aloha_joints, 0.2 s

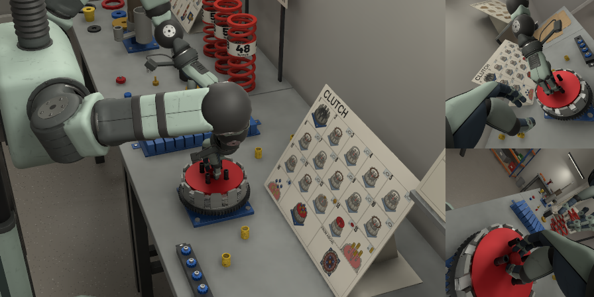R joints 110 32 47 114 17 -10 -101, 402 -47 96, 2 0 -100, -2 100 0, 22, tips 12 22 104, 20 55 105, 4 57 106, -8 36 47. L joints 143 -10 -12 129 -53 10 -46, 420 70 192, -2 -18 -98, -64 76 -12, 30, tips 12 -18 104, 20 -61 106, 6 -61 105, -8 -34 55. Torso joints 699. Base. Camera 7 -1276 1054, 27 78 -57, 94 -33 -1
[2.494, -0.171, -0.213, 2.244, -0.929, 0.170, -0.796, 0.37, 0.012, -0.018, 0.104, 0.020, -0.061, 0.106, 0.006, -0.061, 0.105, -0.008, -0.034, 0.055, 1.914, 0.562, 0.815, 1.998, 0.302, -0.170, -1.755, 0.27, 0.012, 0.022, 0.104, 0.020, 0.055, 0.105, 0.004, 0.057, 0.106, -0.008, 0.036, 0.047, 0.699, 0.000, 0.000, 0.000]

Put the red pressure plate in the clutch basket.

[2.494, -0.171, -0.213, 2.244, -0.929, 0.170, -0.797, 0.37, 0.012, -0.018, 0.104, 0.020, -0.060, 0.106, 0.005, -0.060, 0.105, -0.008, -0.034, 0.055, 1.915, 0.561, 0.815, 1.998, 0.302, -0.170, -1.756, 0.31, 0.012, 0.020, 0.104, 0.020, 0.058, 0.105, 0.004, 0.060, 0.106, -0.008, 0.036, 0.047, 0.699, 0.000, 0.000, 0.000]
